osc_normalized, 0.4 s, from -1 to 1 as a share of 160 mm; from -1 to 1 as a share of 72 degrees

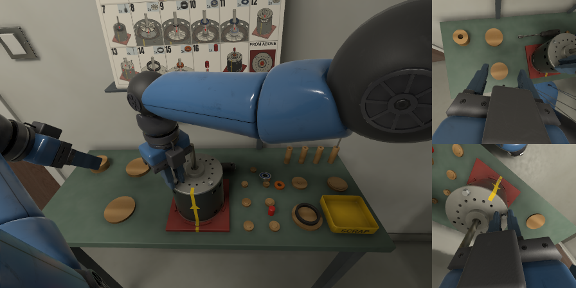R 433 243 943, 0 0 -100, -65 76 0, 18. L 453 444 1010, 53 -22 -82, -39 -92 0, 66. Base. Camera 106 140 1314, 77 -1 -64, -5 -100 -5

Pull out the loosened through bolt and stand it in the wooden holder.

[0.001, -0.002, 0.002, 0.000, 0.001, -0.408, 0.62, 0.000, 0.000, 0.000, 0.000, 0.000, 0.000, -0.40, 0.000, 0.000, 0.000]
